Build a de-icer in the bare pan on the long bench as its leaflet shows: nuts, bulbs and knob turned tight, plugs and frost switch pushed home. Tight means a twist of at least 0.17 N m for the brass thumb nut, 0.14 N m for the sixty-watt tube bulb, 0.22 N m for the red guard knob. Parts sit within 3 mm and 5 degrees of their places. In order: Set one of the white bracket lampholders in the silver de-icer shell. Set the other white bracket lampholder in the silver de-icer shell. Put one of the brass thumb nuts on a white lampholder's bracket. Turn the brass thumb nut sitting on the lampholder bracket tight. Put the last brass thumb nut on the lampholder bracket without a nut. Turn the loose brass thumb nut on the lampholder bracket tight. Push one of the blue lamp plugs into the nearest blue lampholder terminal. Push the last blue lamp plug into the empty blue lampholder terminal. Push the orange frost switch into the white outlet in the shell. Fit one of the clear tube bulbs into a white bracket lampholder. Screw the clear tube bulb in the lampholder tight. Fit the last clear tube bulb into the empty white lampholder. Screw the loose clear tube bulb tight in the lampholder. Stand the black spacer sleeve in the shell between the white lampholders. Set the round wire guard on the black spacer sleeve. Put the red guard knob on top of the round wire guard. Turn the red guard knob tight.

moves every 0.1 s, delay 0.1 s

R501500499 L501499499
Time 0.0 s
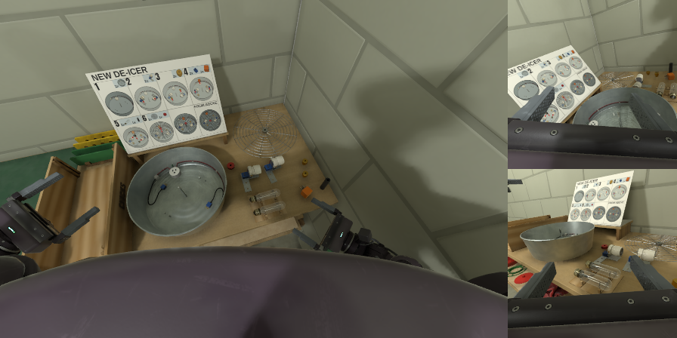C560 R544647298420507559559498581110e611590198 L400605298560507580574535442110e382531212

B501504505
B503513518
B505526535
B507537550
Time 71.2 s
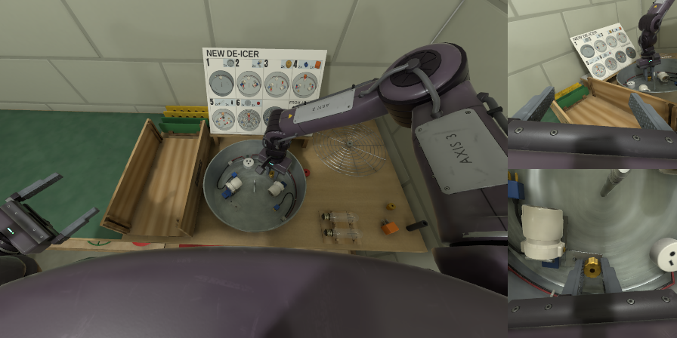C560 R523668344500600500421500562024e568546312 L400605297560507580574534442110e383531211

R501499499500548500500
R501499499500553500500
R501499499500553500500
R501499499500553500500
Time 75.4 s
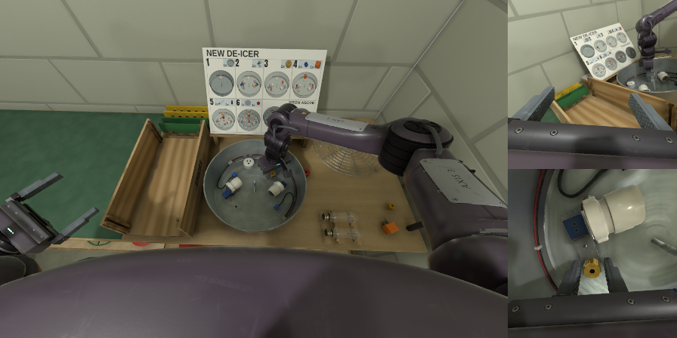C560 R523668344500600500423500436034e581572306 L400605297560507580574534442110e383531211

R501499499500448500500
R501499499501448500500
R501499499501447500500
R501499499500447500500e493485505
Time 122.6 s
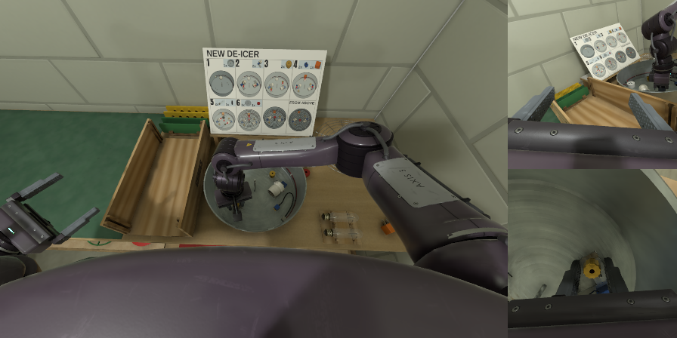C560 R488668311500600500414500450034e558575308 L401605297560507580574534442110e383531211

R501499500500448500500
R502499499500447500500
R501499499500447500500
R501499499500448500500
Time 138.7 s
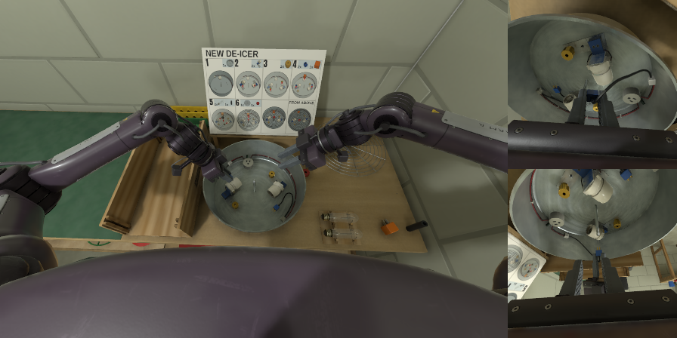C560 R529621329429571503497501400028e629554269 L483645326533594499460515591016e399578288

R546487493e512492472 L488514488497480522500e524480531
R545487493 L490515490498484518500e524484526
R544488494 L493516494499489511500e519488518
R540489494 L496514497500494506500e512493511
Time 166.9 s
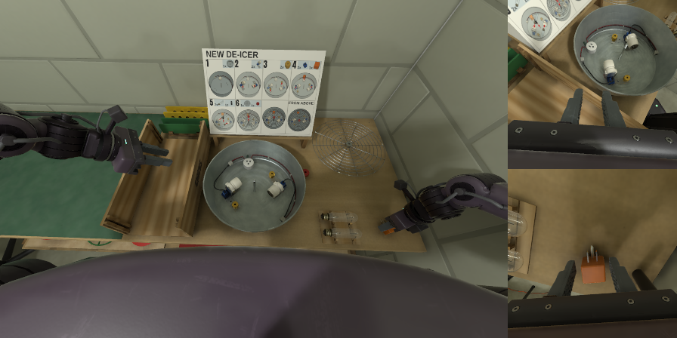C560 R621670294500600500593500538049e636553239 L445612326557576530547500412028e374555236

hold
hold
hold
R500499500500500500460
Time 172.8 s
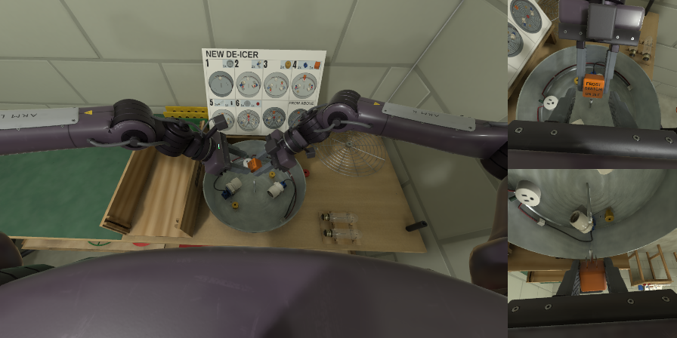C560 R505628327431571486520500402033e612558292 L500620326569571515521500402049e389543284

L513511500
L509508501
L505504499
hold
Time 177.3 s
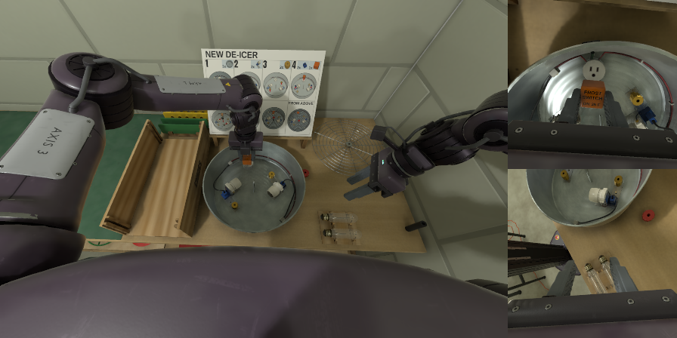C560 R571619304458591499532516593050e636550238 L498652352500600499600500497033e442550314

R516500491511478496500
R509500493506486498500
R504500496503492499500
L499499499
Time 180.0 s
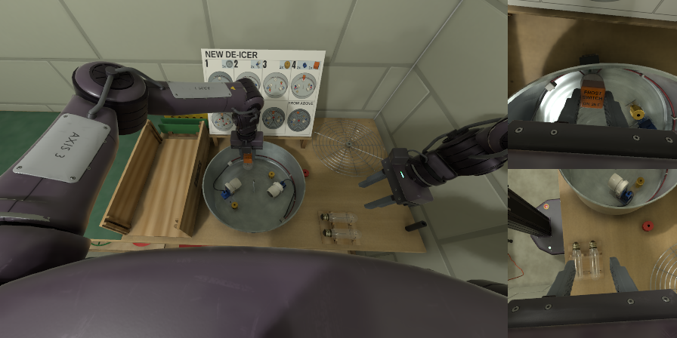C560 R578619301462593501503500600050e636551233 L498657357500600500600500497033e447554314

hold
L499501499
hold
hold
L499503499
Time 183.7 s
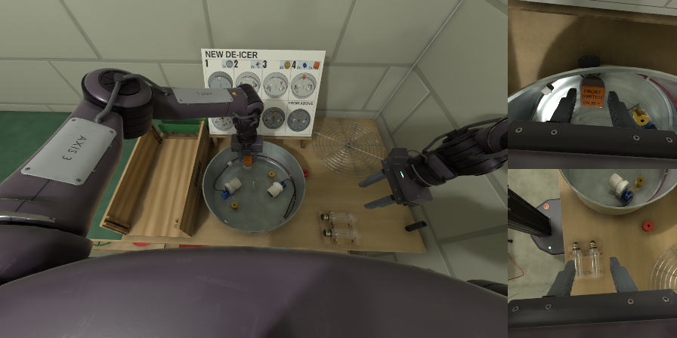C560 R578619301462593501503500600050e636551233 L498661357499600500600501497046e448556314

L499501499
hold
hold
hold
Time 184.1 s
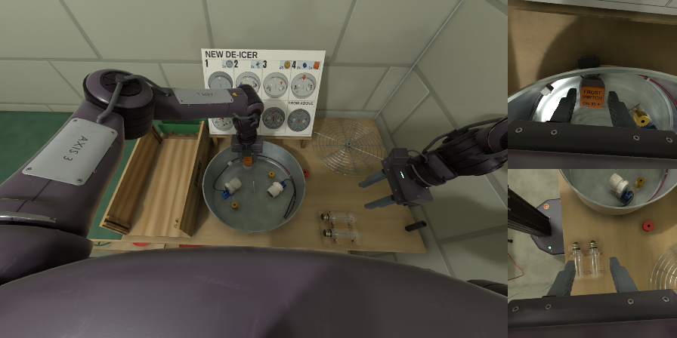C560 R578619301462593501503500600050e636551233 L498661357499600500600501496046e448556314

R499522499 L498476499
R499545499500500500497 L498454499501501499500
R499550499 L496448499502501499500
R499546499501500499500 L492453496502502499500
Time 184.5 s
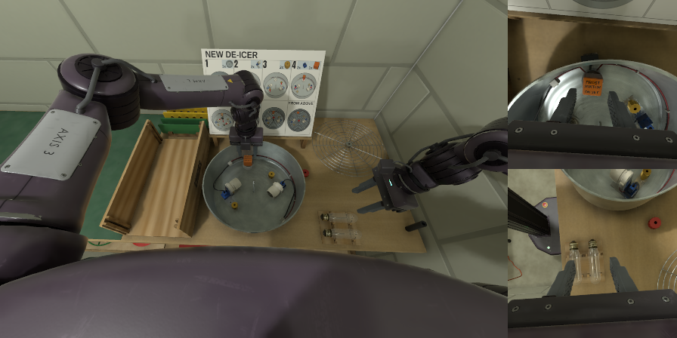C560 R578634301462592500503501600050e636551236 L498646357500600502600500496046e442547314

R499542499 L483460494503503498500
R499537499 L474468492505504497500e463478491
R499530499 L465476490506505496500
R499524499 L458483488507507496500
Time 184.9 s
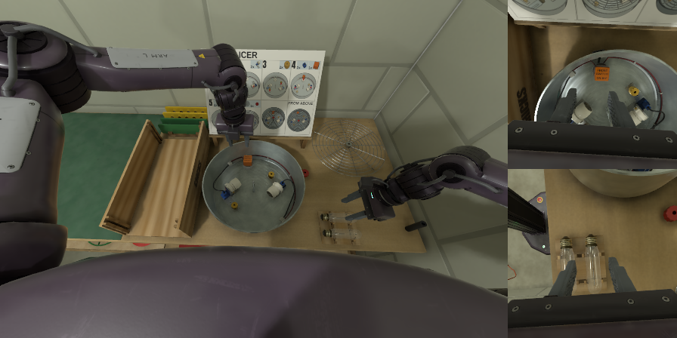C560 R578651301462593501502500600047e635552242 L487631354505599509599496489046e424538310

R499516499 L454487487508507495500
R500509499 L451488486509507495500
L451489485510508496500
L452489485510508497500
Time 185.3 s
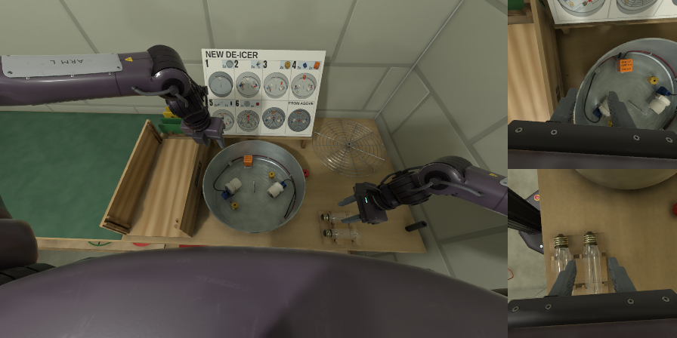C560 R578656301462593501503500600047e636553244 L467626348513597522597492477046e398537293

L452489486509507497500
L451490486509507497500
L451490486510507497500
L451490485510506497500
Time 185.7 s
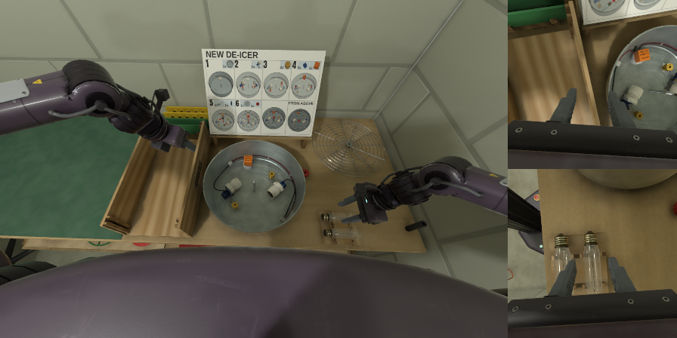C560 R578656301462593501503500600047e636553244 L445621342521592535593492465046e379543267

L451489485511506497500
L452488486511507498500
L452488486511507498500e499528437
L454489487510506498500e504526445
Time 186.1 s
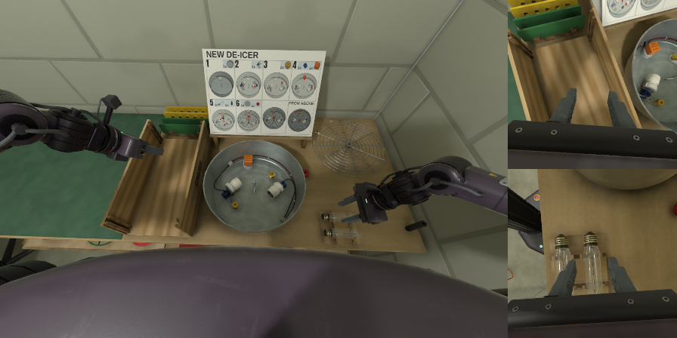C560 R578656301463593501503500600047e636553245 L424616336528584547589495454046e374555236

L460491488509505499500e508522458
L466493490507504500500
L478494494505503499500
L487497495503502500500
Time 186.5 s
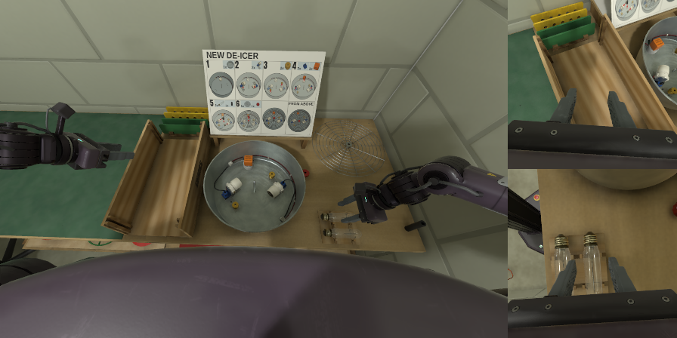C560 R578657302463593501503500600047e636553246 L409613332533577554586499448046e378563221

L494498497
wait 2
R500500499
hold
R501500499 L501499499
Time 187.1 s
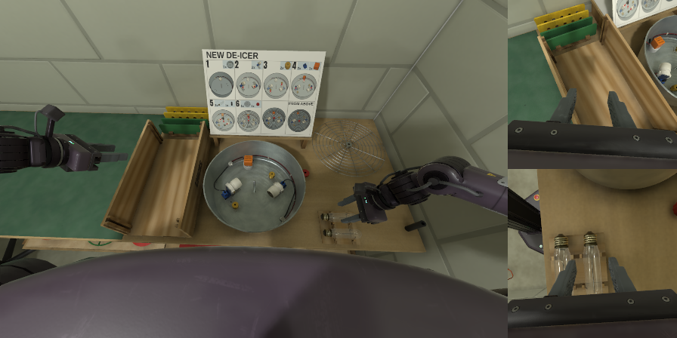C560 R578657301463593501503500600047e636553245 L407613332533577555585500448046e378563219

R501500500 L502499500
hold
L501499499
hold
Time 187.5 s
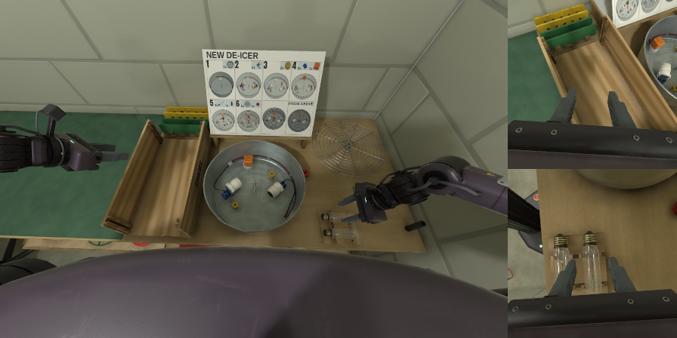C560 R578657302463593501503500600047e636553245 L408613332533577555585500448046e378563220

hold
R502515497
R503530496
R503529497
R502521499
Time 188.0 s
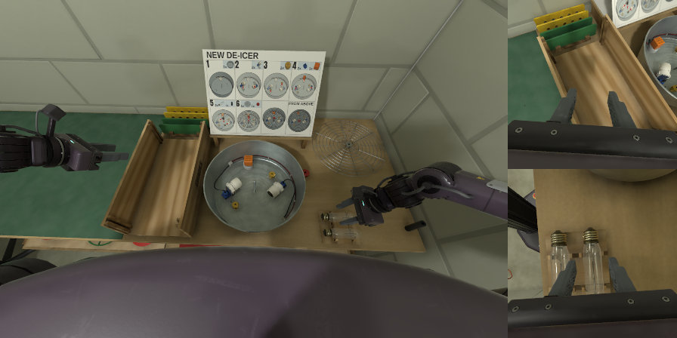C560 R579665301463593501503500600047e635555250 L408613332533577555585500448046e378563220

R501511499
hold
hold
R500499499
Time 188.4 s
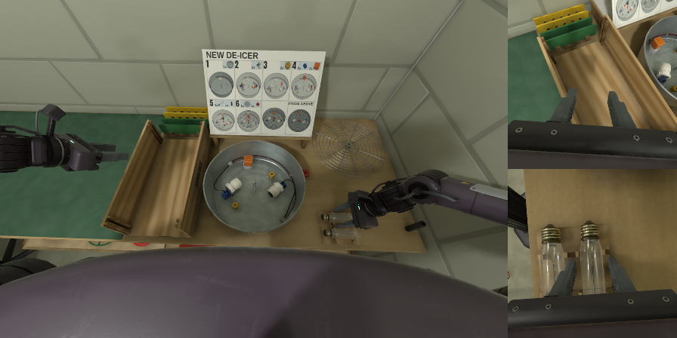C560 R579670301463593501503500600047e635556251 L408613332533577555585500448046e378563220

hold
R500500499500500500480
hold
hold
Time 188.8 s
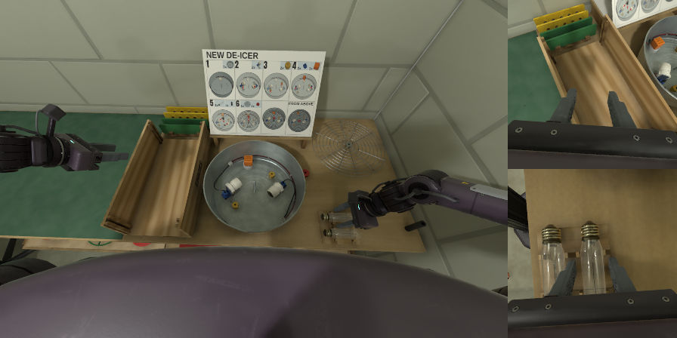C560 R579670301463593501503500600047e635556251 L408613332533577555585500448046e378563220

hold
hold
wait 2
R500499500500500500496
hold
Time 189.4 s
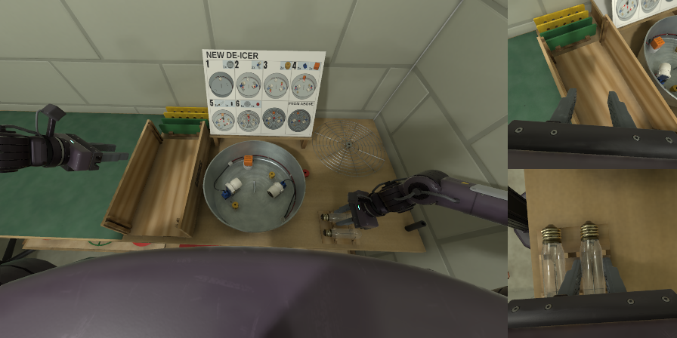C560 R579670301463593501503500600031e635556251 L408613332533577555585500448046e378563220

hold
hold
R501477499500502499500
R500454499499505498500
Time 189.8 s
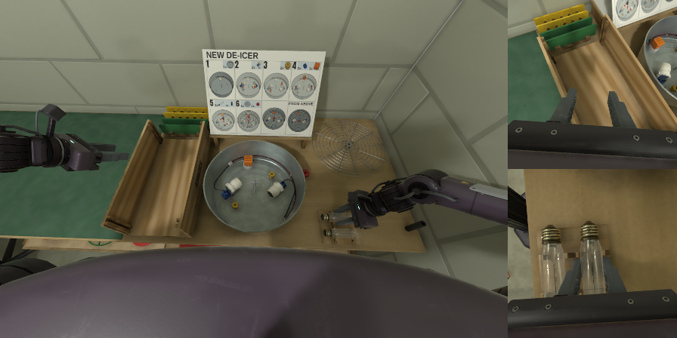C560 R579666301463593501504500600031e635555248 L408613332533577555585500448046e378563219

R498449498498506498500
R495453498497508497500
R488461500495514495500
R479471502493520494500
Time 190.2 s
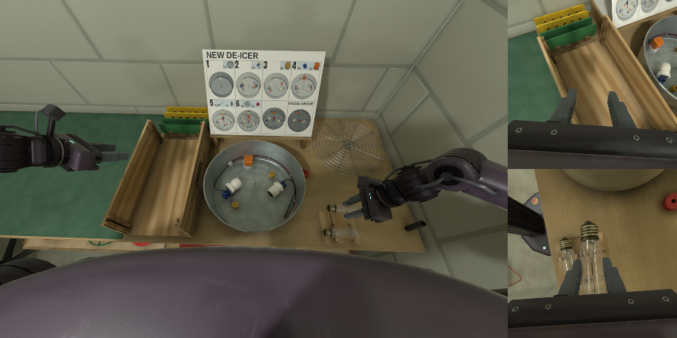C560 R577645301469595503519504598031e636552242 L408613332533577555585500448046e378563220

R471481503493526491500
R465488504493530489500e491495552 Le499500501
R461494504495533489500e483492565
R461497504496534489500e472494571
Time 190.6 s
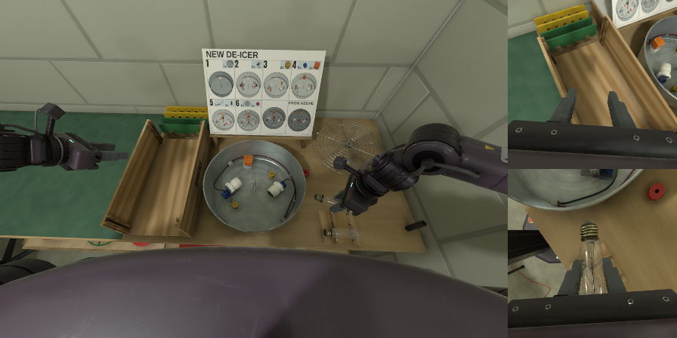C560 R562639303485599504560506579031e632549263 L408612332533577555585500448046e378562220

R461499503498534490500e462496572
R461500503500535490500
R460499503501535490500e440495566
R460499502502536489500e429490560
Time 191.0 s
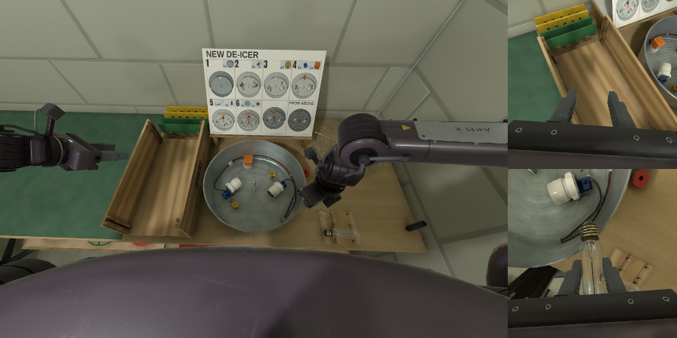C560 R544639305503600505592495538031e611548293 L408612332533577555585500448046e378562219

R460499503504536489500e422486549
R459499503507536489500e415479537
R458498504509537489500e409472524
R460501503510535490500e411475510
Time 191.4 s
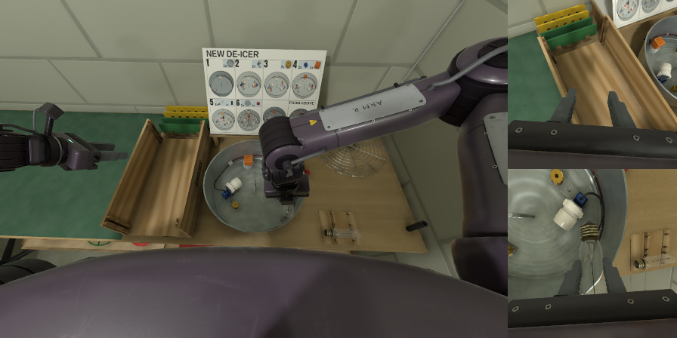C560 R526638307524597507596477482031e574538310 L408612332533577555585500448046e378562219

R461503502511533491500e417484499
R467508502511529492500e427492492
R474513501510523494500e440499488
R484520501508516496500e457509490
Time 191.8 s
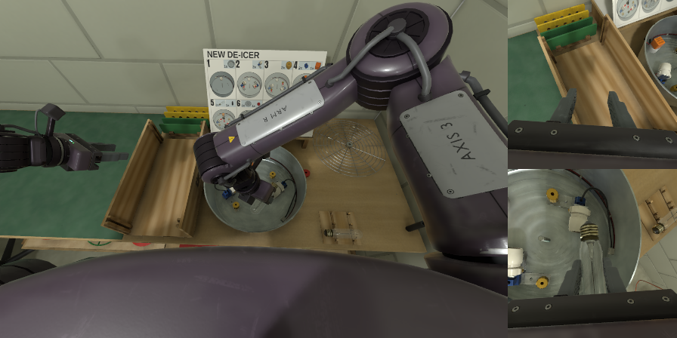C560 R512643308540591508574472439031e542534307 L409613332533577555585500448046e379562219

R493526501505509498500
R498526500503505499500
R501523499502503499500e492524500
R501517498e497520501 Le500503501
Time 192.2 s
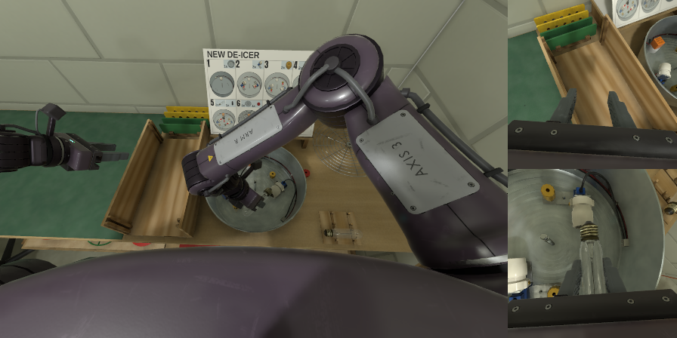C560 R509654309544589508567474430031e534544306 L409613332533577555585500448046e379562219

R501511498501501500500e498514500
R501505499e499507500
Re501504501
hold
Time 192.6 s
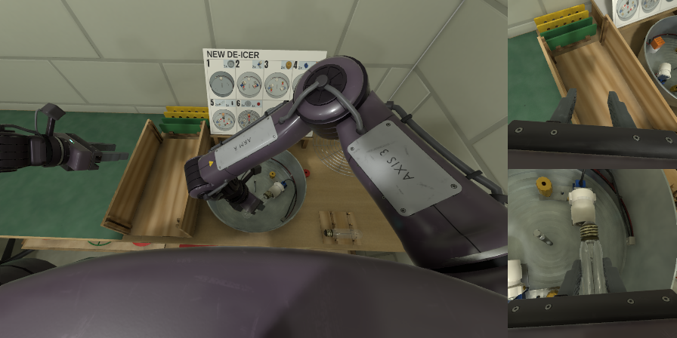C560 R509657308544589509566474429031e535547307 L409612332533577555585500448046e379563219

hold
hold
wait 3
R502499499
hold
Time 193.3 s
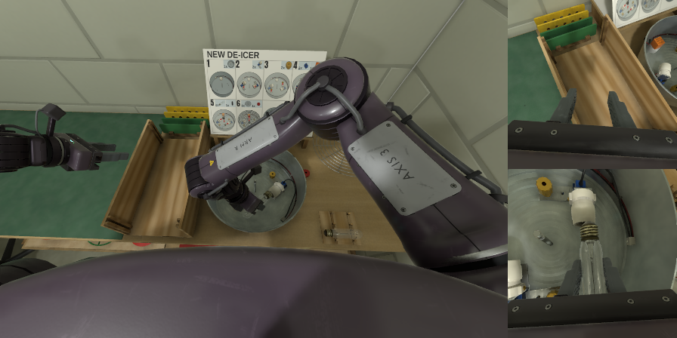C560 R510657309544589509566474429031e535548307 L409613332533577555585500448046e379563219

R501499499
hold
R501502499
R501510499
R501516500
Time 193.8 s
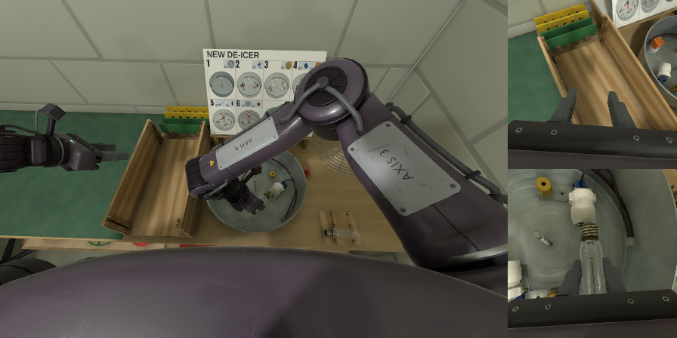C560 R510659309544589509566474429031e534549306 L409613332533577555585500448046e379563219

R502516501
R502512501e501511499
R502506500e501509500
hold
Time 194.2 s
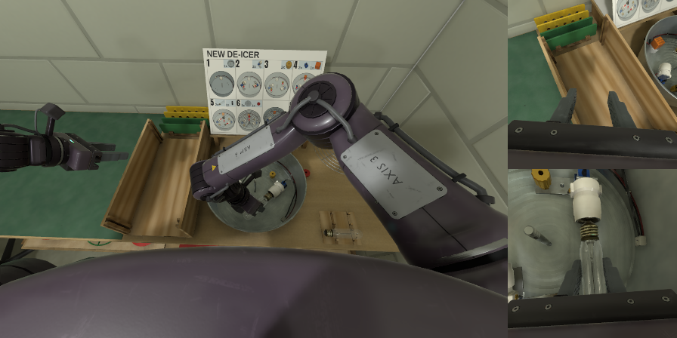C560 R510664309544589509566474429031e534553306 L409612332533577555585500448046e379563219

hold
hold
R503499501
R505499503
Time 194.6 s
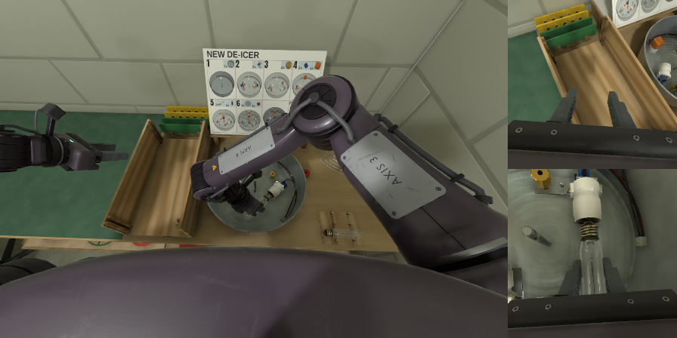C560 R510664310544589509566474429031e534554306 L409612332533577555585500448046e379563219

R507499504
R506499504
R505500503
R504499502500500500500
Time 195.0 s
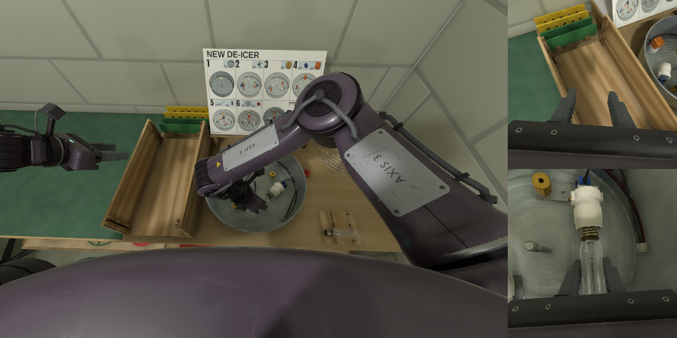C560 R512665312544590508566474429031e536553307 L409612332533577555585500448046e379563219

R504499502
R504499501
hold
R503499501
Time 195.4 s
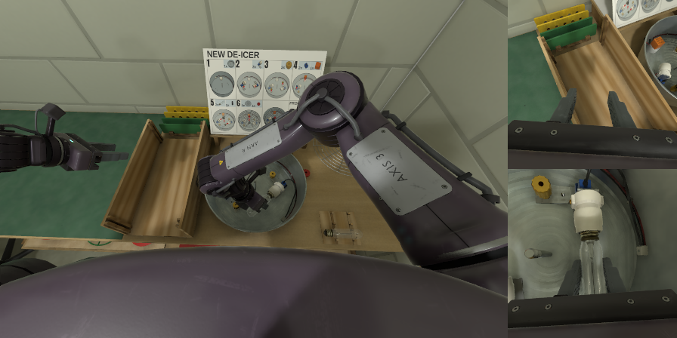C560 R513665312544590508566474430031e537553308 L409612332533577555585500448046e379563219

hold
hold
R502499501506500505500
R502499501512500511500
R501499501514500513500
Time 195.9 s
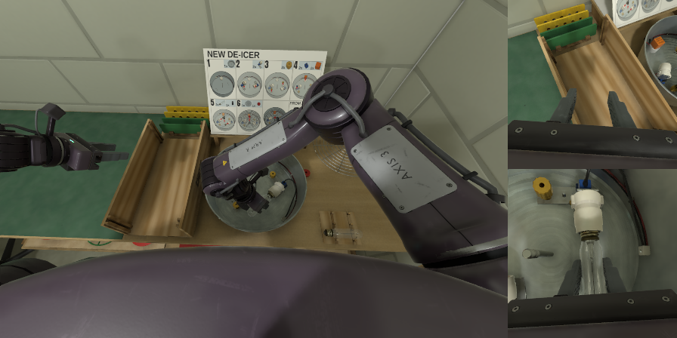C560 R513665313536592516568486428031e542551309 L409612332533577555585500448046e379563220

R501499501514500513500
R501499501514500512500e519502505
R501499501513501512500 Le499497502
R501499501514501513500
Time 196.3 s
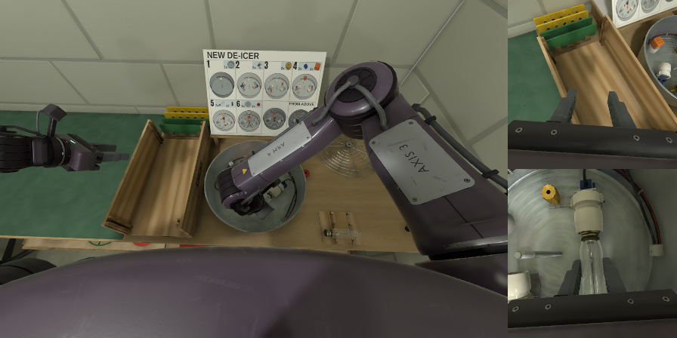C560 R512665313518592535568514428031e550551311 L409613332533577555585500448046e379563219

R501498501513501512512
R501499500508501507500
hold
R501499499
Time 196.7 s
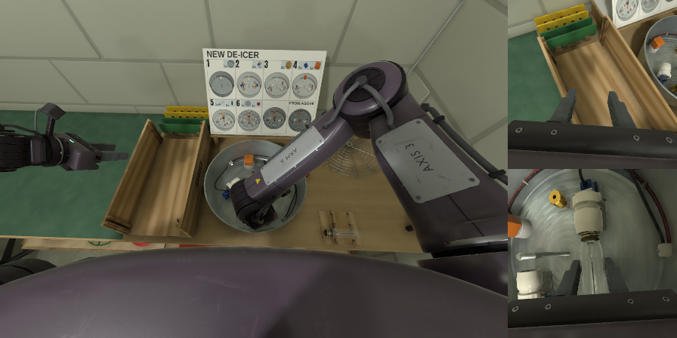C560 R512665314508588547565531431043e552551311 L409612332533577555585500448046e378563219

hold
hold
R500488493 L523505495497502499500
R499474487500499500500 L546510491494504499500
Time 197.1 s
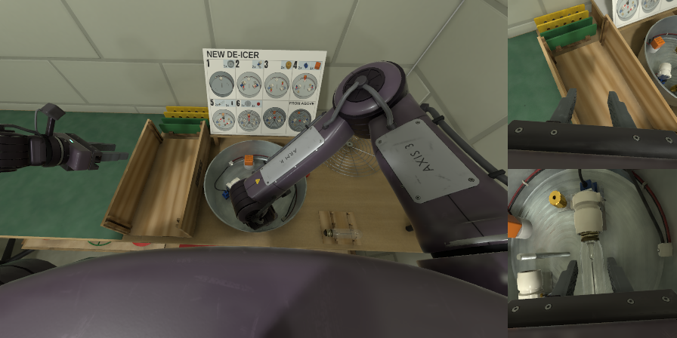C560 R512662312508588547565531431043e552550311 L413613331535578553584499446046e378562220

R500463489499498500500 L553512490493504499500e494492523
R502457494499496499500e505464498 L553512490492504499500e493491528
R505457496498492497500e508455495 L553512490493504499500
R511462494496486496500e520458493 L552513490493504498500
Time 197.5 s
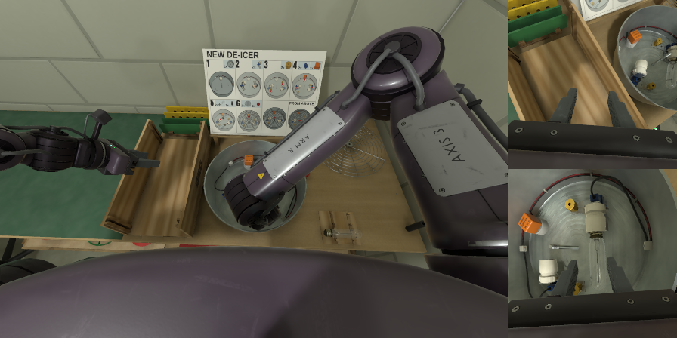C560 R513645309506589545571528435043e554535310 L436619327539582541581491442046e375557232

R520471492494478494500e541470494 L552512490493505498500
R530482490493471493500e556483492 L552511490493505498500
R537492489493467493500 L551511490493504498500
R539497487494465493500 L548510490493504498500
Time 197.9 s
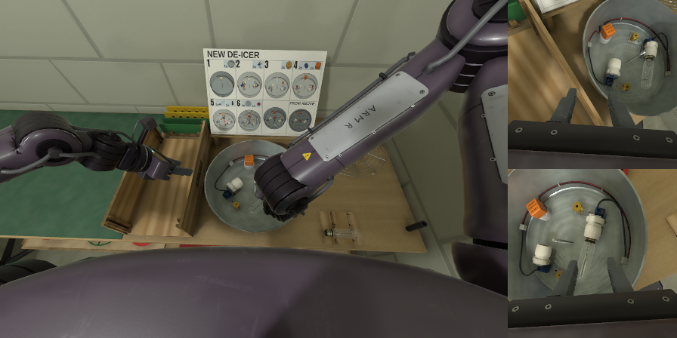C560 R525636305498593537593515468043e578525306 L458625324544585529577482438046e376548253

R530499488496471495500 L537507492495504498500
R518500492497480497500 L523504495497502499500e507498525
R512500494498485498500 L514503496498501499500e507501518
R512499494499487498500 L513503496498501499500e506498517
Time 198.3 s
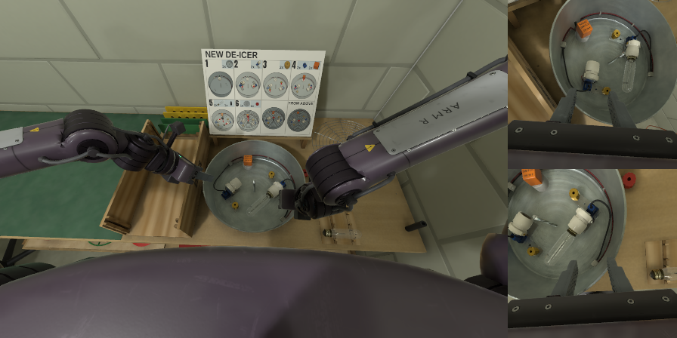C560 R534636302491595531600509501043e596523298 L470628321546586522574477437046e378546266

R513500494499487499500 L515502497499502499500e508496518
R511500494499486500500e542525479 L517503497499502499500e509497517
R510500494498487500500e556559471 L516504496498501500500
R511500495499489499500e549570467 L515502496498501500500
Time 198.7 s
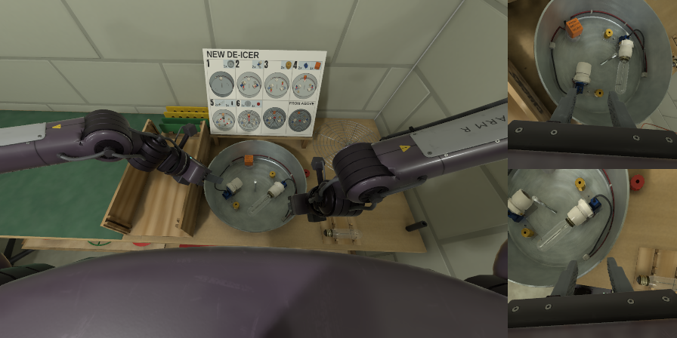C560 R539636300486595526597508522043e615536288 L477630320547586519572474436046e382545273

R513501496500491499500e535563464 L512501497
R510500496500491499500e525554465 L509502497499501499500
R510500496500491499500e517544465 L509502497498501499500
R509500497500492499500e512534470 L509502497498501499500
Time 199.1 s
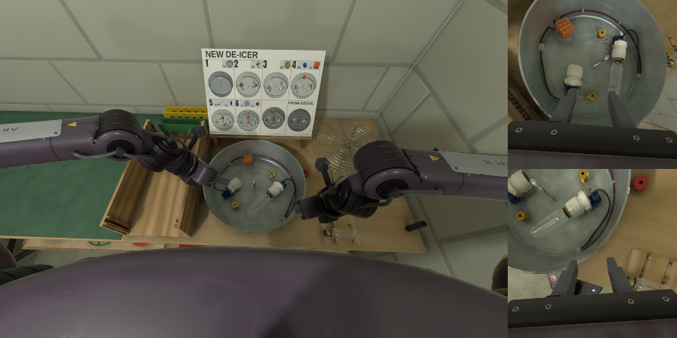C560 R543636298484596524593507535043e627560272 L481631319548586516571472435046e384545278

R510500497500492499500e509526473 L510502498
R509500497500492500500e506519475 L511502498499501500500
R509500496500491500500e505514476 L510502497499501500500
R509500496500491500500e505507479 L510501497499501499500
